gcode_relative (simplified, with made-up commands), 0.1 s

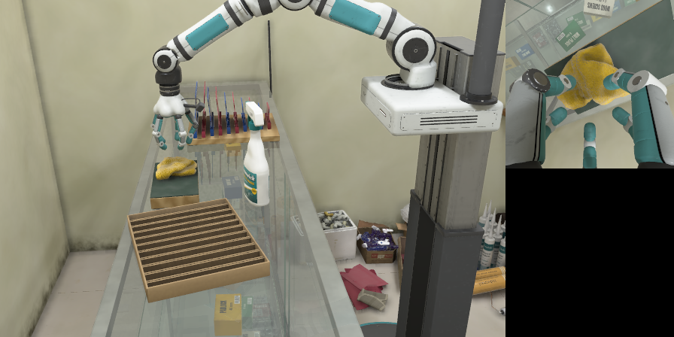R 740 -83 139, 0 0 -100, 99 17 0, 67, tips 0 -42 147, 40 -13 147, 24 34 147, -24 34 147, -40 -13 146. Base. Camera 588 1429 696, -5 -92 -40, -100 7 -2

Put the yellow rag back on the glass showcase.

G91 G1 X0.1 Y-0.2 Z-5.1 A0.0 B0.0 C0.0 S67.3
